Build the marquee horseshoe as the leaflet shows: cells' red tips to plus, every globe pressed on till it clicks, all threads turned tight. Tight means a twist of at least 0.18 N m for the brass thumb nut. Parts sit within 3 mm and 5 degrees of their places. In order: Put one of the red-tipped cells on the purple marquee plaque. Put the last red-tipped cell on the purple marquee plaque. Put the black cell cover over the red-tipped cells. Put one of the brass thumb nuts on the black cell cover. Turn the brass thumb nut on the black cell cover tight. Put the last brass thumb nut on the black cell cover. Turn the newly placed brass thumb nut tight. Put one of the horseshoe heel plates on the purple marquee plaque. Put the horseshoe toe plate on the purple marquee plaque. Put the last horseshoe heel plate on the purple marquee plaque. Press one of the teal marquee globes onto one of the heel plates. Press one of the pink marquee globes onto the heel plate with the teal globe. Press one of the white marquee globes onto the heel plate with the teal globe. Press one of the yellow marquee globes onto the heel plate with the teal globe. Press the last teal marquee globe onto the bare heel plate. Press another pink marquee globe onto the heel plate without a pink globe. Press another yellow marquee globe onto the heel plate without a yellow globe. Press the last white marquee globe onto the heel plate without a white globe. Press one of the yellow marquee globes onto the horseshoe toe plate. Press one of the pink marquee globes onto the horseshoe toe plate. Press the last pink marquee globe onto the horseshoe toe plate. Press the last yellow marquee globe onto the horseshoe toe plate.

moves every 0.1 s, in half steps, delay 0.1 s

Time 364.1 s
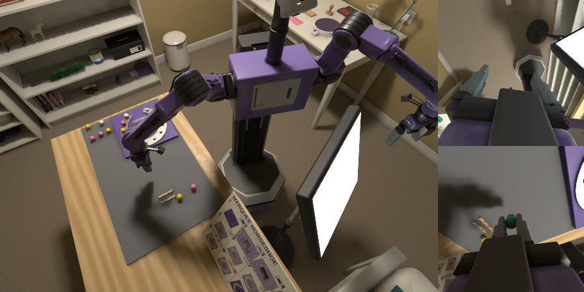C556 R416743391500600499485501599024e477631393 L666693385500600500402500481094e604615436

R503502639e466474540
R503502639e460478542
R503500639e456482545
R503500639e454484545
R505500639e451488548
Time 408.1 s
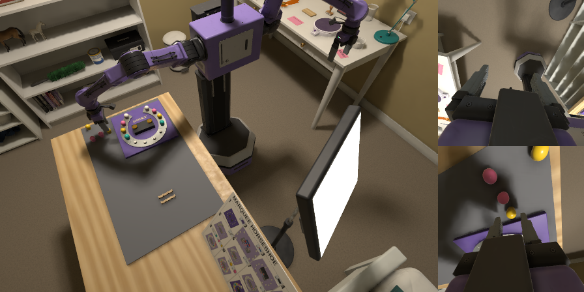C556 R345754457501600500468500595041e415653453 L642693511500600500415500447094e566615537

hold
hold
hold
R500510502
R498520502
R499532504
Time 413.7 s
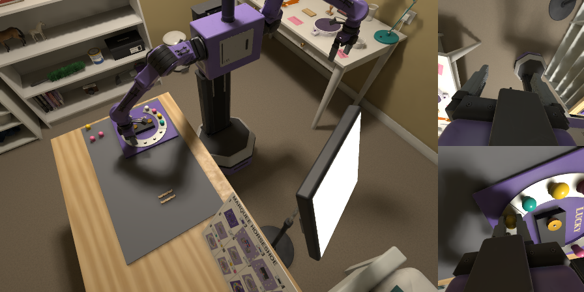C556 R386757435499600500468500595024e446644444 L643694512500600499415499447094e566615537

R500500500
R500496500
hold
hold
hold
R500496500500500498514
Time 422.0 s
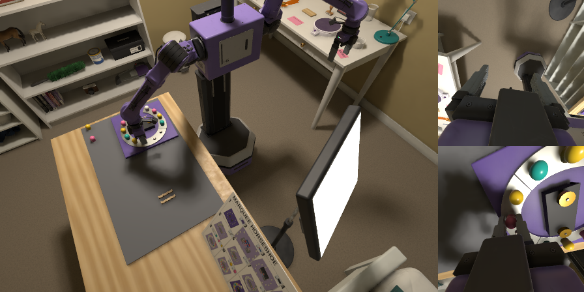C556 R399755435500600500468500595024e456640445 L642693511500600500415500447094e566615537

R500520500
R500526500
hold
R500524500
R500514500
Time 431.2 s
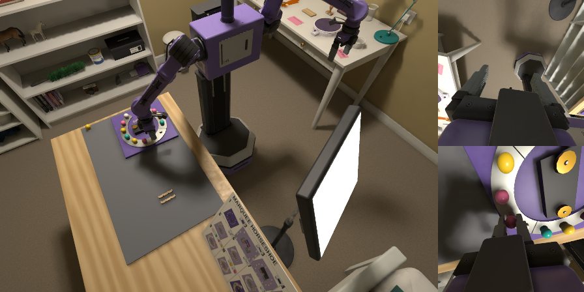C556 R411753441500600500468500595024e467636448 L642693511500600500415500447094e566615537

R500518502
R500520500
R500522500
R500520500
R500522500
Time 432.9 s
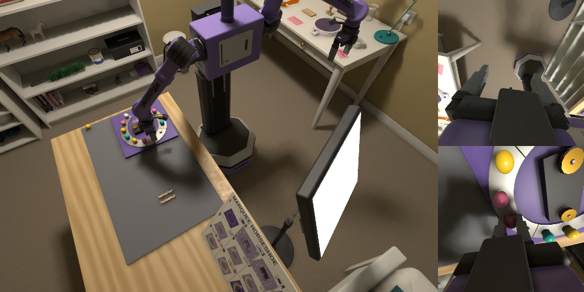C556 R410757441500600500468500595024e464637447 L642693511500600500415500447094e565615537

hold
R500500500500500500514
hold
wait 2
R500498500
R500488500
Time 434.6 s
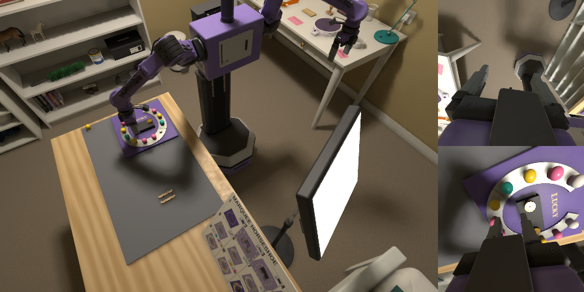C556 R390745446501600500468500595041e451636448 L642693511500600500415500447094e566615537

R364500535e394540506
R362502535e395544512
R362502535e396548520
R362500535e397552526
R362500535
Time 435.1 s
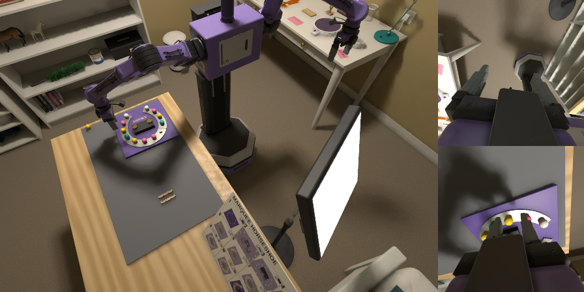C556 R358745454501600500468500595041e428645449 L642693511500600500415500447094e566615537

R362500535
R361502533
R367510532
R375520529
R400536523
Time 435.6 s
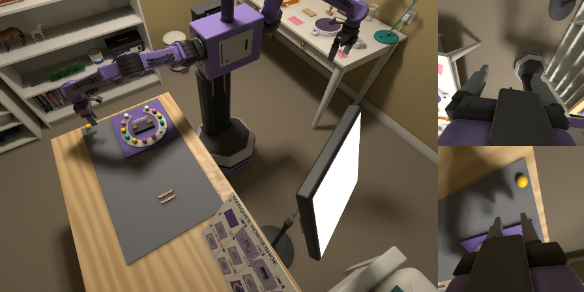C556 R332745461501600500468500595041e407659458 L642693511500600500415499447094e566615537

R427550515
R459550508
R478540503
R492524499
hold
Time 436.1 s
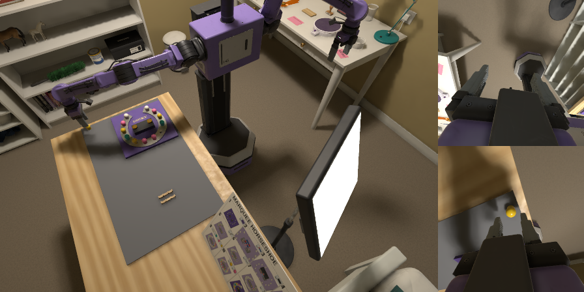C556 R315753465501600501468500595041e396676469 L642693511500600500415500447094e566615537

hold
hold
hold
R498510498
R498520498
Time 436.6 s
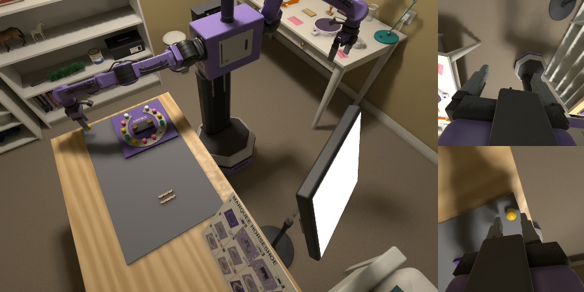C556 R315755465500600500468500595041e395677469 L642693511500600500415500447094e566615537

R498532500
R498536500
R500534500
R500524500
R500514500
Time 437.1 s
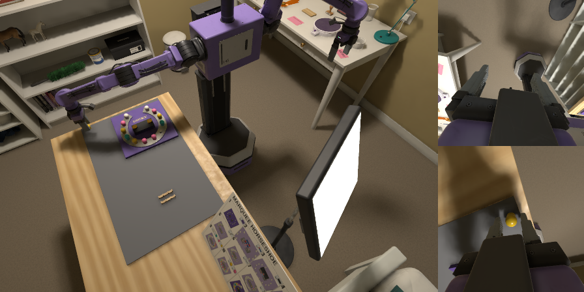C556 R314761465500600500468500595041e394681471 L642693511500600500415500447094e566615537

hold
hold
hold
R500500500500500500460
hold
hold
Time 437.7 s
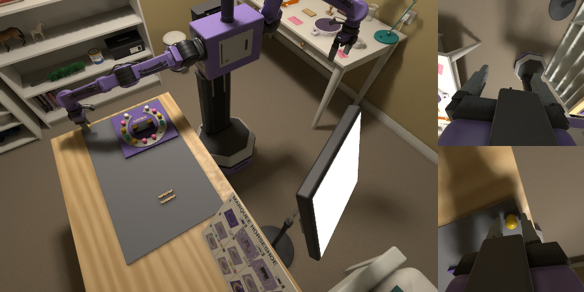C556 R314763465500600500468500595033e394682472 L642693511500600500415500447094e566615537

hold
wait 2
R500486500
R500468500
R506438499
R516416500
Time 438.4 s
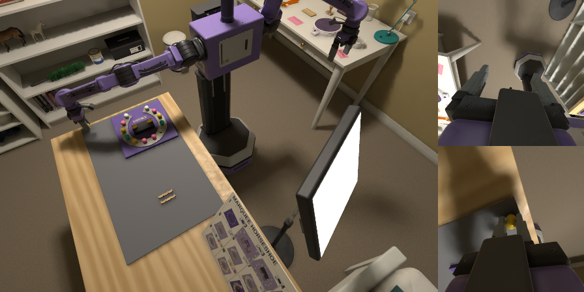C556 R314760465500600500468500595024e394681471 L642693511500600500415500447094e566615537

R542406496
R571416491
R603440486
R625466485
R639486483
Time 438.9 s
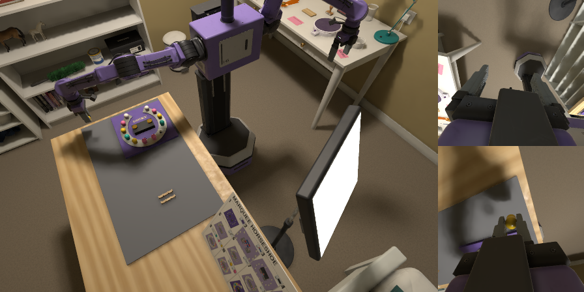C556 R326744463499600499468500595024e403662461 L642693511500600500415500447094e565615537

R643496482
R643500482
R641502483e602444466
R641502485e605452472
R641502485
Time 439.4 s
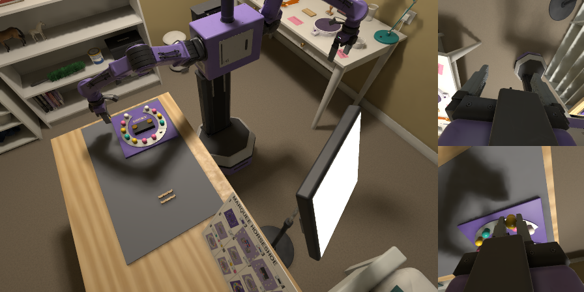C556 R355743459499600499468500595024e424645451 L642693511500600500415500447094e565615537

R641502485
R641500483
R639500485e609462502
R639500485e613468509
R639502485e614470515
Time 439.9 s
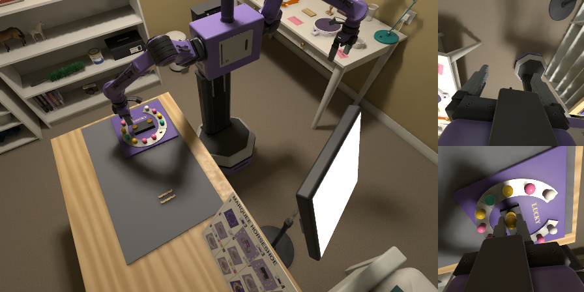C556 R381743456499600500468500595024e447636449 L642693511500600500415500447094e565615537

R639504483e611474524
R631512484e599478527
R619524486e583486526
R594538490e550496513
R566548494e520506499
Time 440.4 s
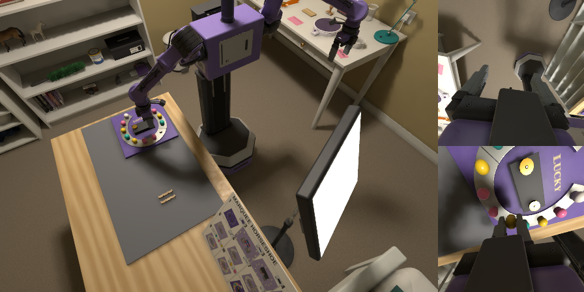C556 R408744453499600500468500595024e469631453 L642694511500600500415500447094e565615537

R538546496
R518536497
R506520499
hold
hold
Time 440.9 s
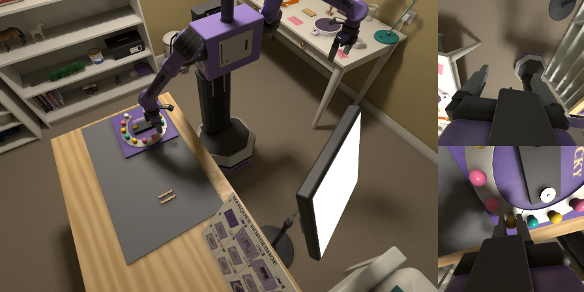C556 R417753452500600500468500595024e470633452 L642693511500600500415500447094e565615537

hold
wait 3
R500502500
R500506498
R500512498
R500516500
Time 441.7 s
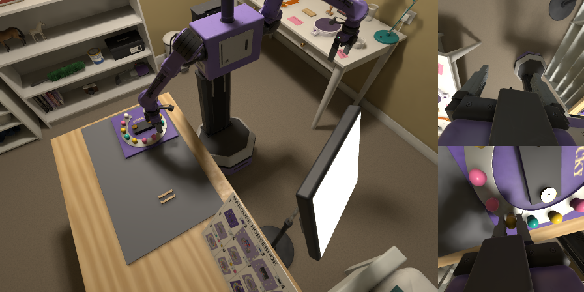C556 R417753452500600500468500595024e470633452 L642693511500600500415500447094e566615537

R500518500
R500520500
R500522500
R500522500
R500520500
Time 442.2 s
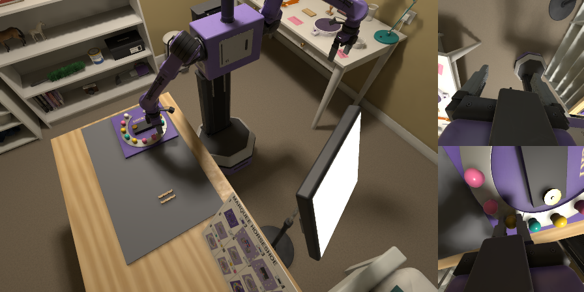C556 R417757452500600500468500595024e467634450 L642693511500600499415500447094e566615537

R500524498
hold
hold
R500514498
R500506498
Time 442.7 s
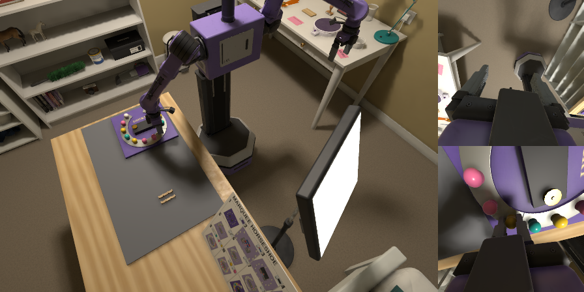C556 R417757452499600499468501595024e466635449 L643694512500600499415499447094e566615537

R500502498
R500498498
hold
hold
hold
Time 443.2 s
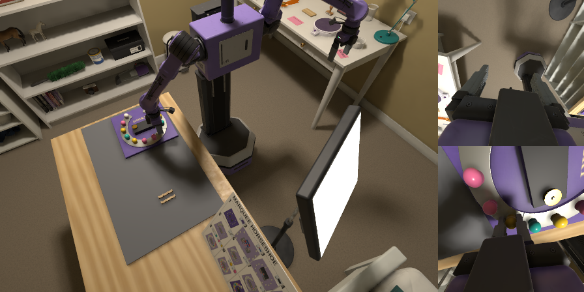C556 R417757452500600500468500595024e467634450 L642693511500600500415500447094e565615537

R500498498500500500514
hold
hold
hold
R500498502
R500488502
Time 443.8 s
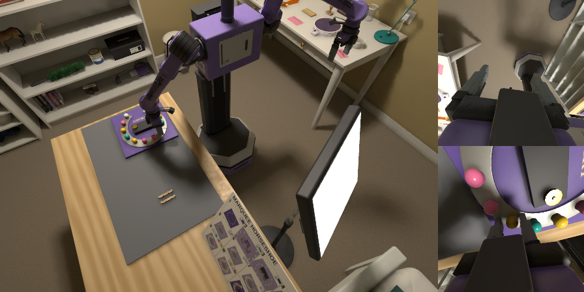C556 R417757451500600500468500595038e467634450 L642693511500600500415500447094e566615537

R500474500
R497446496e542482524
R495420493e556476536
R483400478e559476540
R472394464500500500540e544480536
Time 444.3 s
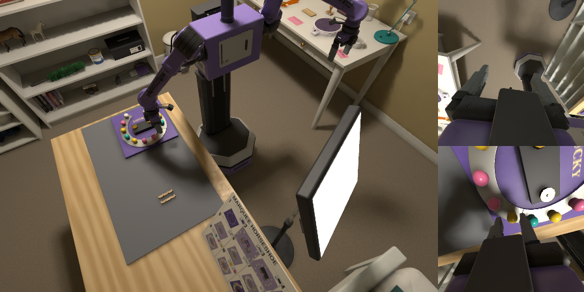C556 R417749451500600499468501595038e472631454 L642693511500600500415500447094e565615537

R460402449502500500540
R453416442502500500540
R455436442502500500520
R460452449
R470468464
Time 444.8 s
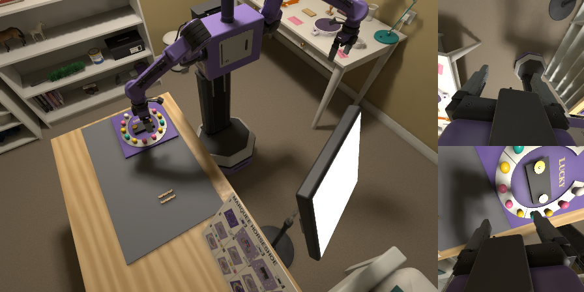C556 R410731443500600500468500595093e477628458 L642693511500600500415500447094e566615537

R480478475
hold
hold
hold
hold
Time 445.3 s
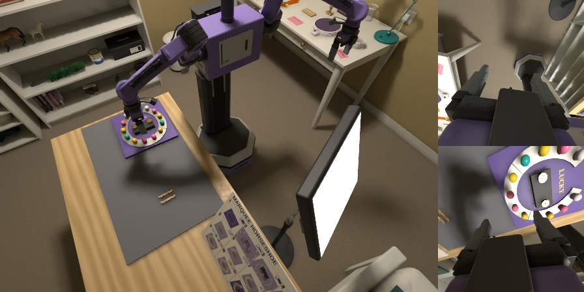C556 R405725436500600500468500595094e474628457 L642693511500600500415500447094e566615537

hold
hold
hold
hold
hold
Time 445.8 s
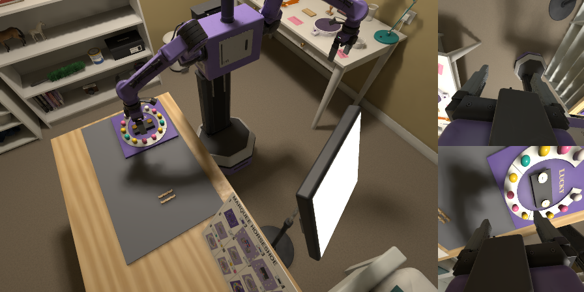C556 R405725436500600500468500595094e474628457 L642693511500600500415500447094e566615537

hold
hold
hold
hold
hold
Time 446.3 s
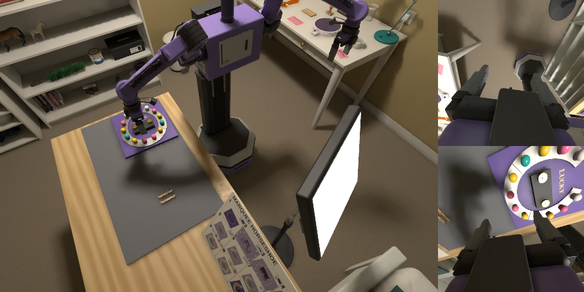C556 R405725436500600500468500595094e474628457 L642693511500600500415500447094e566615537

done
